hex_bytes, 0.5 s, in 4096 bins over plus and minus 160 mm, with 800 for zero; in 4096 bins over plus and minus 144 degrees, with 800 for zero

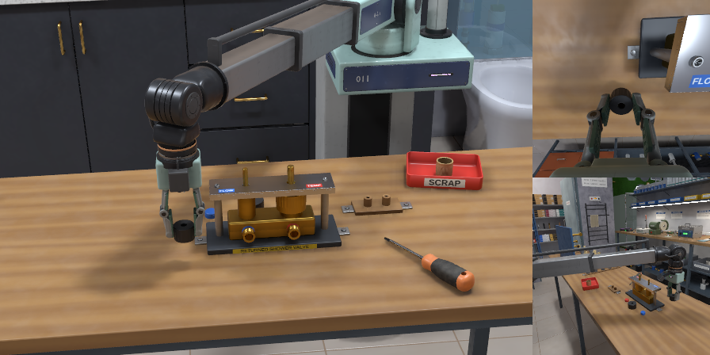R -158 724 1223, 0 100 0, 100 0 8, 35. Base. Camera 798, -1 46 89, 100 2 0

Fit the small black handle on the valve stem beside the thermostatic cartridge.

9C7AF43E4800800800ADA800800800
